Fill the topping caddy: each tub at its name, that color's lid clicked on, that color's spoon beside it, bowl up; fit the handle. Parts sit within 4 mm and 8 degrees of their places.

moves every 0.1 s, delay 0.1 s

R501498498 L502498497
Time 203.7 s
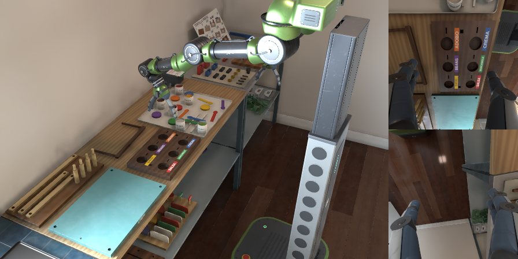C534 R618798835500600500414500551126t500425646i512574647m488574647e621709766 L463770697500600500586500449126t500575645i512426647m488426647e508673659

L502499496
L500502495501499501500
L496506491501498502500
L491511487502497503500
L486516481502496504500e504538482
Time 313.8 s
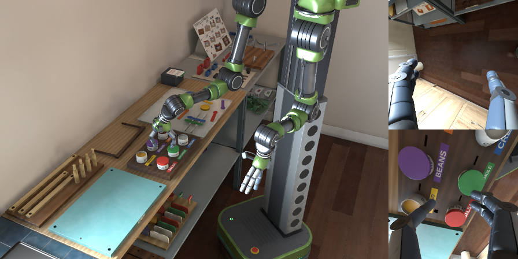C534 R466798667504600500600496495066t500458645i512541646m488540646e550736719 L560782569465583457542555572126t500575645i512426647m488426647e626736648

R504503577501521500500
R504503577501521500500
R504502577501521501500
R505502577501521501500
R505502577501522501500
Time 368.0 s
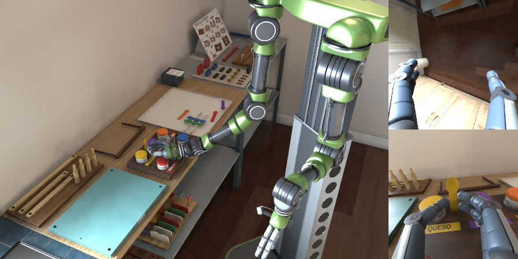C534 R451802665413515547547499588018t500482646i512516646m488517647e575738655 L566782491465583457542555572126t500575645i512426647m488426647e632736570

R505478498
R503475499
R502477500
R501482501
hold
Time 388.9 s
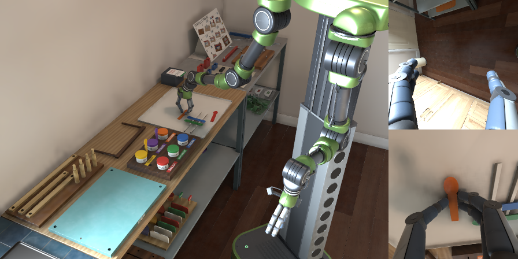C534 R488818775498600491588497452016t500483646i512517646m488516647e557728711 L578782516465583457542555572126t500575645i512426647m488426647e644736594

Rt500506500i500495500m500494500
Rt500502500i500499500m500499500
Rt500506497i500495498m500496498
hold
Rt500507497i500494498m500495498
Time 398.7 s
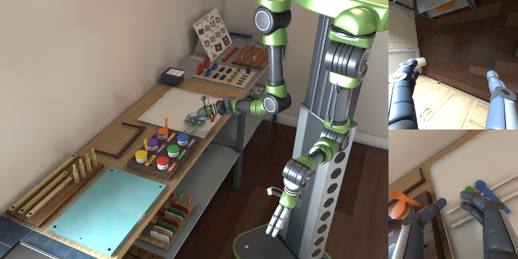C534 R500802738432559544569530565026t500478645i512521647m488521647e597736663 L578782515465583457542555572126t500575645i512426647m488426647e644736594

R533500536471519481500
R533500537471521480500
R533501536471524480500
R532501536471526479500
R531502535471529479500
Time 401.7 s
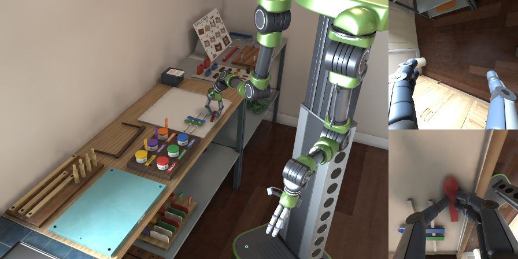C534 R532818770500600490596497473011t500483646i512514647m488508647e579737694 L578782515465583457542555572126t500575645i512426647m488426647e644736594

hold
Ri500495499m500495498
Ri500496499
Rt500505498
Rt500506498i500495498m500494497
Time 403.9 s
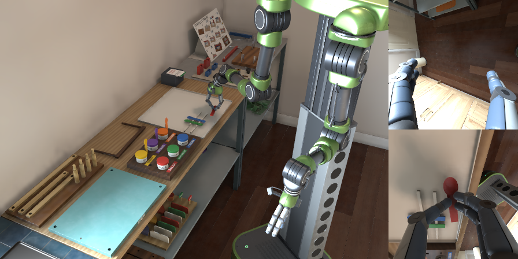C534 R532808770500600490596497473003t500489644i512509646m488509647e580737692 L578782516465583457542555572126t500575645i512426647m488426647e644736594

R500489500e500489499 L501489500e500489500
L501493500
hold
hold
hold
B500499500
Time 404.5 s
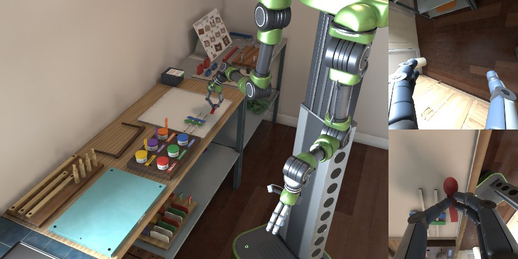C534 R532805770500600490596497473003t500489644i512509646m488509647e580734692 L578779516465583457542555572126t500575645i512426647m488426647e644734594

R501499499 B503493500
B507480500
L499499501 B512467500
R497503504500500500500 B516456500
B519449500
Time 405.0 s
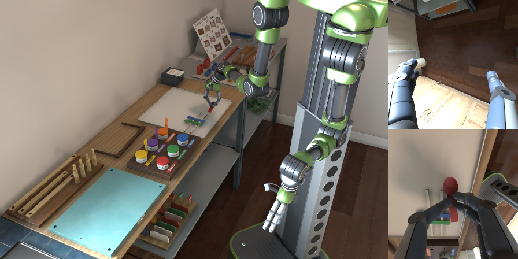C534 R528804774500600491596498473003t500489644i512509646m488509647e574734697 L574780520464583457542555572126t500575645i512426647m488426647e638734600

B520446500
B519449500
B516456500
B512467501
B507480501
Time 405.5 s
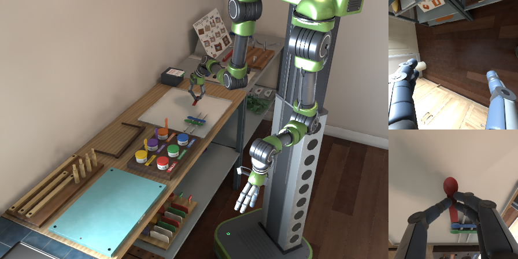C534 R504806798500600490596497473003t500489644i512509646m488509647e551734719 L550779543465583456543556571126t500575645i512426647m488426647e615734622

hold
hold
hold
hold
hold
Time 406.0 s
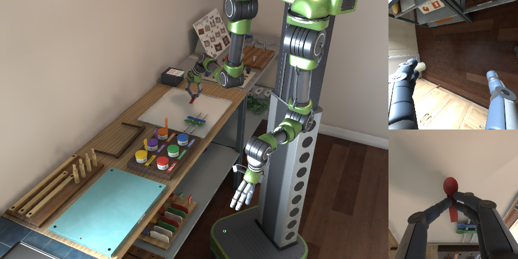C534 R503805799500600491596498473003t500489644i512509646m488509647e550735720 L549779544465583457542555572126t500575645i512426647m488426647e614734623

hold
hold
hold
hold
hold
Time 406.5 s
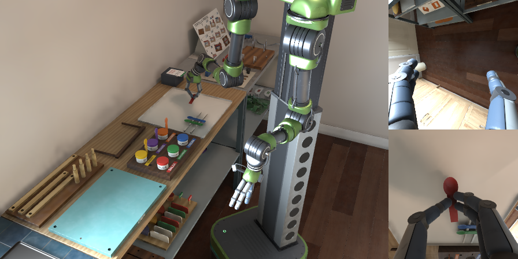C534 R502805800500600491596497473003t500489644i512509646m488509647e550734721 L548779545465583457542555572126t500575645i512426647m488426647e614734623

hold
hold
R497497490503496500500
R493494480506491499500
R488493473512482497500
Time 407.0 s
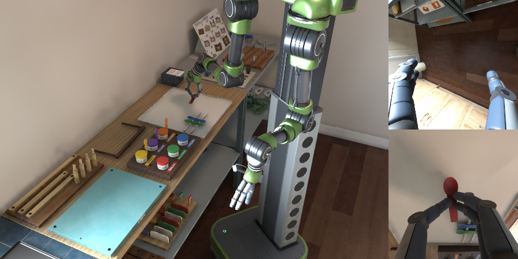C534 R502805798500600493597498476003t500489644i512509646m488509647e551735717 L549779545465583457542555572126t500575645i512426647m488426647e614734623

R484493475518474495500
R480494481523467493500
R476494489525463491500
R473494496527460490500
R470492500527459490500
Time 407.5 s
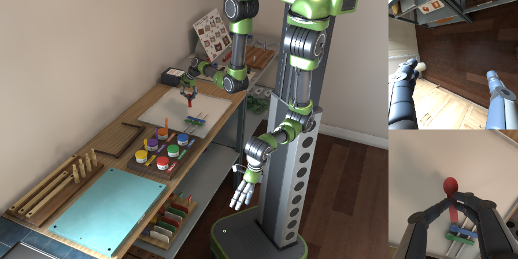C534 R493802790507597525598489518003t500489644i512509646m488509647e555735708 L549779544465583457542555572126t500575645i512426647m488426647e614734623

R467491499527459490500
R464488497526459491500
R461486494526459491500
R458485490526459492500
R456484485526459492500
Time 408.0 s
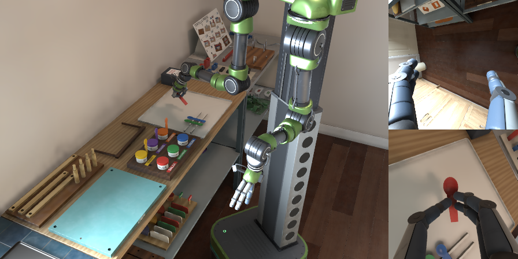C534 R477797790492578562568459561003t500489644i512509646m488509647e556735707 L549779545465583457542555572126t500575645i512426647m488426647e614734623

R455484481526458492500
R454483475526458492500
R454483471526458492500
R455483464526458492500
R456484459526458492500
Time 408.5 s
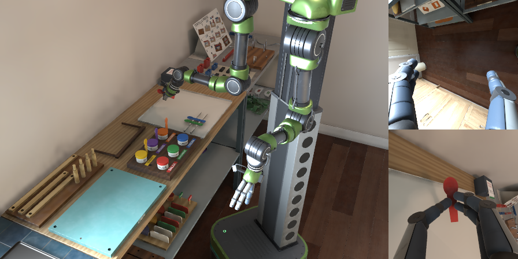C534 R456789780456553572518426565003t500489644i512509646m488509647e557735707 L549779545465583457542555572126t500575645i512426647m488426647e614734623

R458485453526458493500
R460487449526458493500
R465488445526458493500
R468490441526458493500
R473492438526458493500
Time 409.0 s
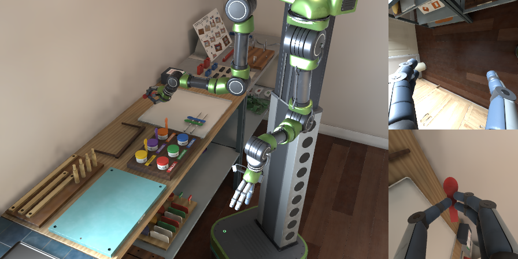C534 R439783760423536553479408533003t500489644i512509646m488509647e558735707 L549779545465583457542555572126t500575645i512426647m488426647e614734623

R478493435526458493500
R484495433527458493500
R489497432528459493500
R495500432528459493500
R501502433528459494500
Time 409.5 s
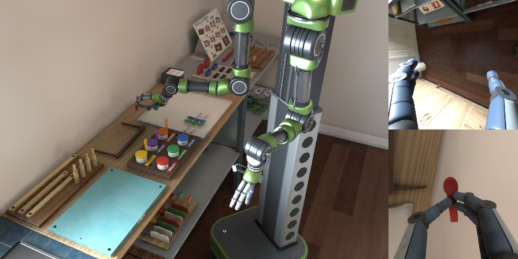C534 R428781728406533507466411470003t500489644i512509646m488509647e560735707 L549779544465583457542555572126t500575645i512426647m488426647e614734623

R507503435528459494500
R510504441527462495500
R509503460519473497500
R505502480510486499500
hold
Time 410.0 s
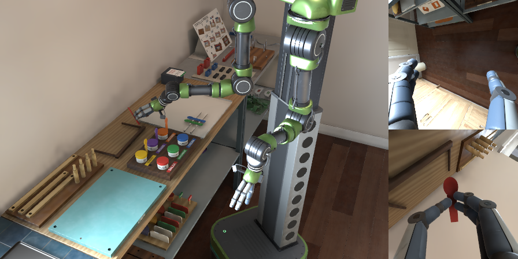C534 R431783703414544474487432428003t500489644i512509646m488509647e562735708 L549779544465583457542555572126t500575645i512426647m488426647e614734623

hold
hold
R508501482510487498500
R516504464521474497500
R524506453529464496500
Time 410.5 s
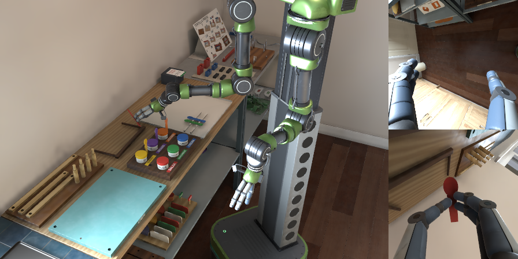C534 R431783700416546470492436424003t500489644i512509646m488509647e562735708 L549779545465583457542555572126t500575645i512426647m488426647e614734623

R528508453531462496500
R530508458532462497500
R531508462532462498500
R531507468533463499500
R532506473534463499500
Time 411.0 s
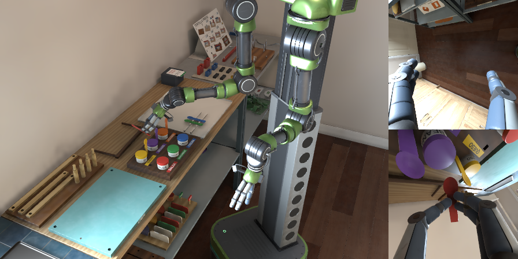C534 R443787680441568457538476411003t500489644i512509646m488509647e566735711 L549779544465583457542555572126t500575645i512426647m488426647e614734623

R531504478535464500500
R530502483535464501500
R528500486535465502500
R526497490535466503500
R523494492536467504500
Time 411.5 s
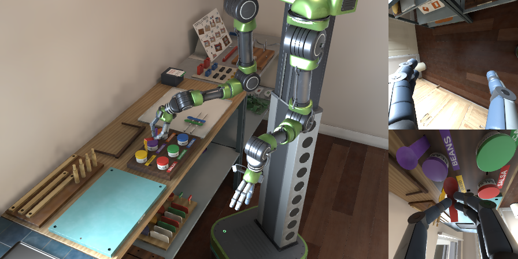C534 R457789671461588472580517443003t500489644i512509646m488509647e569734715 L549779544465583457542555572126t500575645i512426647m488426647e614734623

R520491494537467505500
R516487494537468507500
R514484495538468508500
R511480493538469510500
R509478492538470511500
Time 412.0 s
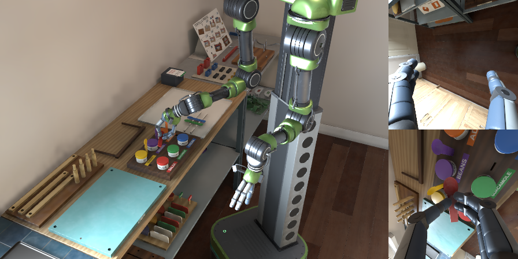C534 R465785668459591506591541505003t500489644i512509646m488509647e570733721 L549779544465583457542555572126t500575645i512426647m488426647e614734623

R506476488538471512500
R505477485538472513500
R504483480539473513500
R505493477540474512500
R505507480538477509500
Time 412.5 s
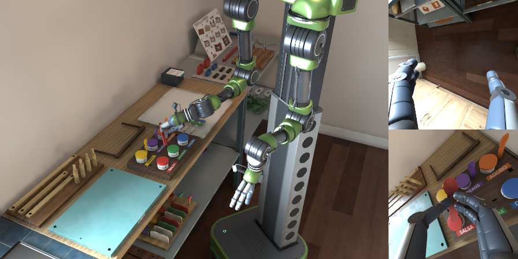C534 R468776663435570531568534565003t500489644i512509646m488509647e568733725 L549779544465583457542555572126t500575645i512426647m488426647e614734623

R506521485534481506500
R505538492525487502500
R504549496516493499500
R502547500508497498500
R501537501
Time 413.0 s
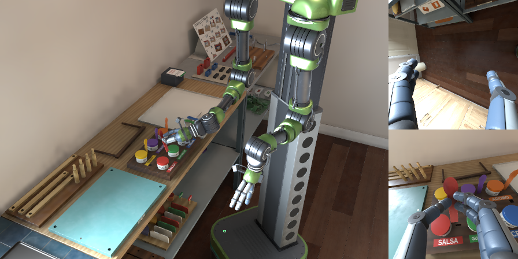C534 R469785657421546540546502589003t500489644i512509646m488509647e563734722 L549779544465583457542555572126t500575645i512426647m488426647e614734623

R501521501
hold
R501502501
hold
hold
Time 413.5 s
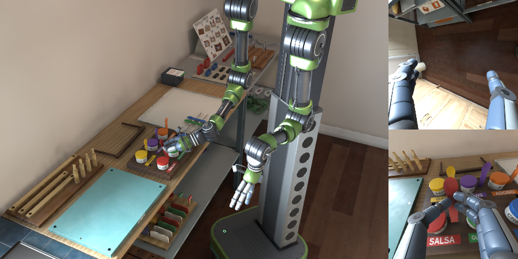C534 R469795657421546540545499589003t500489644i512509646m488509647e561735719 L549779544465583457542555572126t500575645i512426647m488426647e614734623

hold
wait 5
R501502500501501501500
R501504501502501501500
R500505501502501501500
R499504501
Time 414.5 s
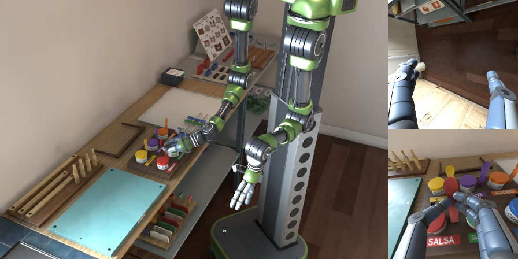C534 R469796657421545541546498589003t500489644i512509646m488509647e560735718 L549779544465583457542555572126t500575645i512426647m488426647e614734623

R499504501
R499503501
R500503501501500501500
R501503501501500502500
R505504499504500507500
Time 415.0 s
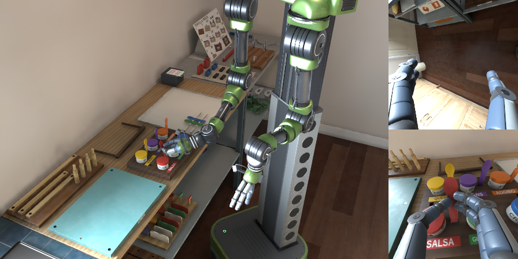C534 R469798658421544542546497589003t500489644i512509646m488509647e560735717 L549779544465583457542555572126t500575645i512426647m488426647e614734623

R509504497506500513500
R512505495508500518500
R513506494509500519500
R512507495508500517500
R510509496506500514500
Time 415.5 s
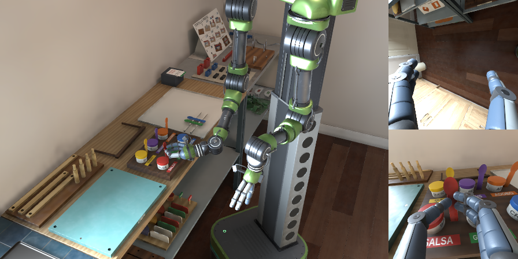C534 R472800656414522546546498589003t500489644i512509646m488509647e556735711 L549779544465583457542555572126t500575645i512426647m488426647e614734623

R506510498
R503509499501500504500
hold
hold
hold
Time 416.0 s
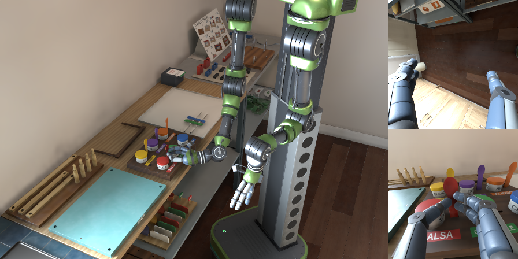C534 R474803655412511546546499589003t500489644i512509646m488509647e552735701 L549779544465583457542555572126t500575645i512426647m488426647e614734623

R501500501
hold
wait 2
Rt500509496i500495497m500493496
Rt500500499i500502499m500501498
Rt500494501i500507501m500507500
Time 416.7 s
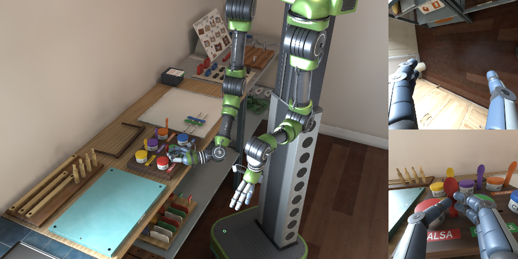C534 R474804655412511546547499589003t500489644i512509646m488509647e552735701 L549779544465583457542555572126t500575645i512426647m488426647e614734623

Rt500493501i500507501m500508500
Rt500494502m500507501
R502499500t500495501i500505501m500506501
R507498497t500495500i500505500m500507500
R513496494t500496500m500507500
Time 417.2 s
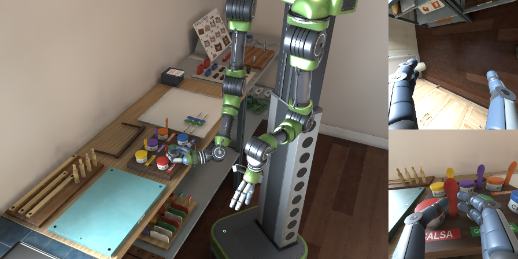C534 R474803655412511546547499588017t500482645i512517646m488516646e552735701 L549779544465583457542555572126t500575645i512426647m488426647e614734623

R515494493
R514493494m500501500
R510489496m500499500
R507484498
R504473499
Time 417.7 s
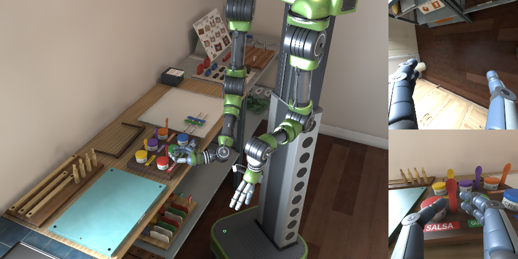C534 R480800652412511546546499589025t500478645i512520646m488521646e554735704 L549779544465583457542555572126t500575645i512426647m488426647e614734623

R503464499
R503462500497501501500
R502464501493501501500
R500470503489502501500
R498474505485504500500
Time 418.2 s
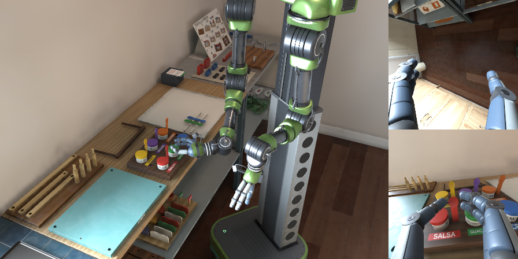C534 R481786652412514546547504588025t500478645i512520646m488521646e556735714 L549779544465583457542555572126t500575645i512426647m488426647e614734623

R496475510477508499500
R494475515469512497500
R492479523463516495500
R492484529459519493500
R493491533458522493500
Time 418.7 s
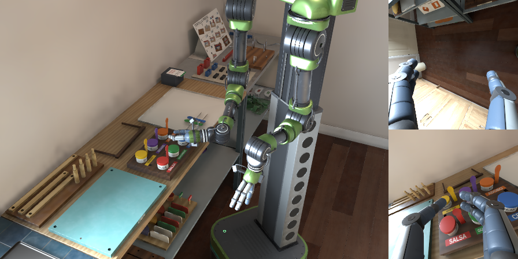C534 R479777656420534549559531575025t500478645i512520646m488521646e558735720 L549779544465583457542555572126t500575645i512426647m488426647e614734623

R494497534458524493500
R494502534459527494500
R495506534460528495500
R495508532461530496500
R496509531463531497500
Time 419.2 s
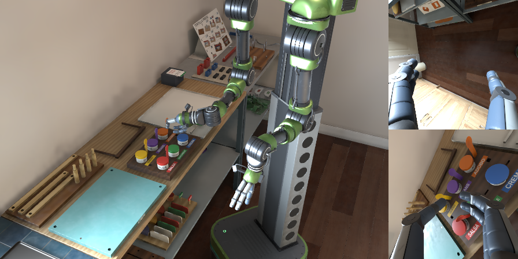C534 R476777671443572540582555519025t500478645i512520646m488521646e565733725 L549779544465583457542555572126t500575645i512426647m488426647e614734623

R496509529464532499500
R496508528464533500500
R495508527465534502500
R494507527466535503500
R493505526468536504500
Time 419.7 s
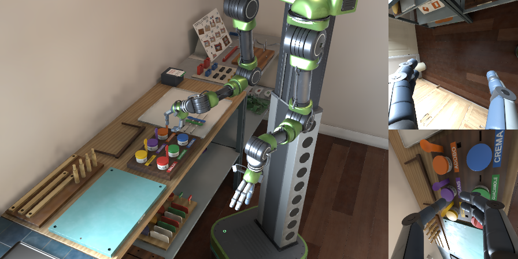C534 R474782683459590517575543449025t500478645i512520646m488521646e572732725 L549779544465583457542555572126t500575645i512426647m488426647e614734623

R492504526469537504500
R492503525470538506500
R491502526471539507500
R491501528472539507500
R491500529473540508500
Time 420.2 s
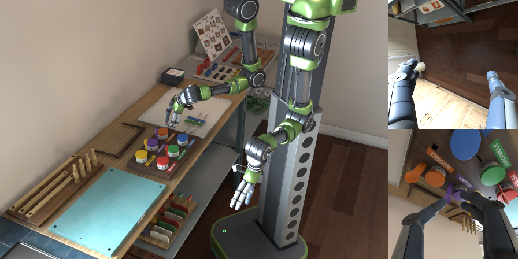C534 R470784694456590496529510405025t500478645i512520646m488521646e576732719 L549779544465583457542555572126t500575645i512426647m488426647e614734623

R492499530474541508500
R493499531475541508500
R495498533476542508500
R497498534476542508500
R500497535477543508500
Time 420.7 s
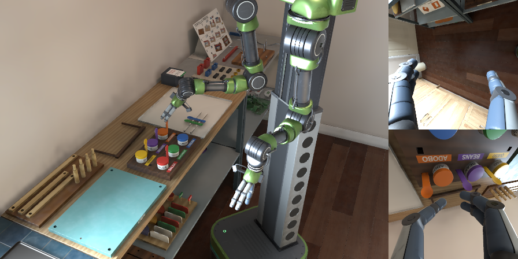C534 R466784707441581493470471409025t500478645i512520646m488521646e578732713 L549779544465583457542555572126t500575645i512426647m488426647e614734623

R503497536478543508500
R506496536479544507500
R510496536480544507500
R513496536481544506500
R516497536481545506500
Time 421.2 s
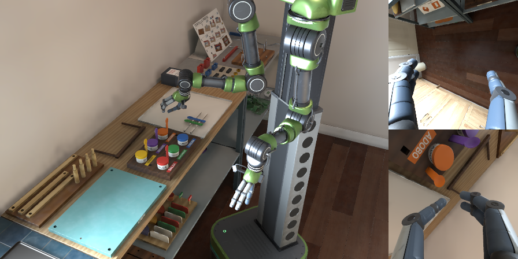C534 R467782723433573510430441460025t500478645i512520646m488521646e578732707 L549779544465583457542555572126t500575645i512426647m488426647e614734623

R519497535481545505500
R521496534481545505500
R524496533482545504500
R525496532482546503500
R527496530482546502500
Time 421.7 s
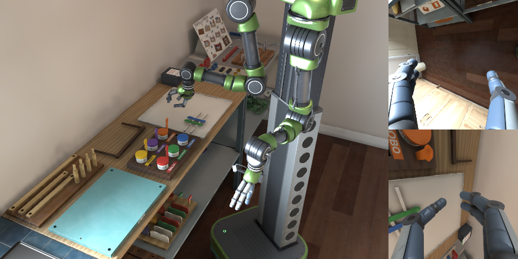C534 R475781738441574532431433529025t500478645i512520646m488521646e578732701 L549779544465583457542555572126t500575645i512426647m488426647e614734623

R527495529481545502500
R529496528481545502500
R529497526481545501500
R530500523480545499500
R529503521479544498500
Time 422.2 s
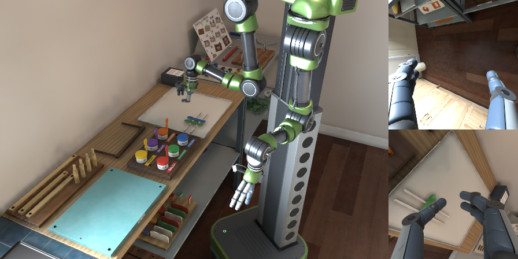C534 R488779751466584542473449582025t500478645i512520646m488521646e574733696 L549779544465583457542555572126t500575645i512426647m488426647e614734623

R528510518477543496500
R526517515475541494500
R521529510472536490500
R516541505472529487500
R509551502477519488500
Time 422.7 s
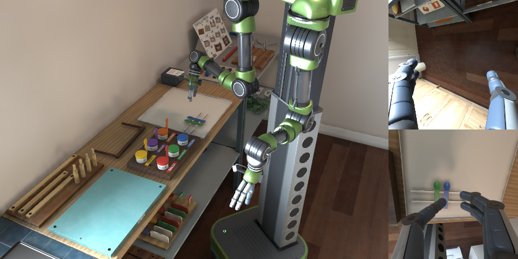C534 R500785758495598521529481594025t500478645i512520646m488521646e563734698 L549779544465583457542555572126t500575645i512426647m488426647e614734623

R505554500485509491500
R502546500
R501534499
R501519499500500500500
hold
